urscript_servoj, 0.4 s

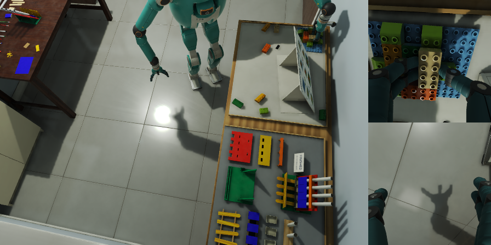R joints 8 44 -59 59 -150 17 132, 73 -418 340, 0 -1 -100, 1 100 -1, 126, tips 0 -75 146, 12 74 147, -12 74 147. L joints 93 86 -98 57 -66 71 -42, 501 607 838, -2 1 -100, 87 -49 -2, 25, tips 0 21 145, 12 -21 146, -12 -22 146. Torso joints 426. Base. Camera 1446 -428 2304, -41 4 -91, 31 95 -10
servoj([0.1466, 0.7645, -1.0344, 1.0227, -2.6130, 0.3023, 2.2952]) # right
rq_move(0) # right
set_thumb([0.000, -0.075, 0.146]) # right
set_index([0.012, 0.074, 0.147]) # right
set_middle([-0.012, 0.074, 0.147]) # right
servoj([1.6301, 1.5013, -1.7138, 0.9924, -1.1452, 1.2401, -0.7416]) # left
rq_move(204) # left
set_thumb([0.000, 0.021, 0.145]) # left
set_index([0.012, -0.021, 0.146]) # left
set_middle([-0.012, -0.022, 0.146]) # left
set_torso([0.426])
set_base([0.000, 0.000, 0.0000])

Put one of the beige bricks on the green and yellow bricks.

servoj([0.1466, 0.7645, -1.0349, 1.0219, -2.6124, 0.3020, 2.2949]) # right
servoj([1.6308, 1.4955, -1.7173, 0.9955, -1.1582, 1.2369, -0.7296]) # left
rq_move(235) # left
set_thumb([0.000, -0.009, 0.131]) # left
set_index([0.012, 0.004, 0.135]) # left
set_middle([-0.012, 0.003, 0.135]) # left
set_base([0.000, 0.000, -0.0001])
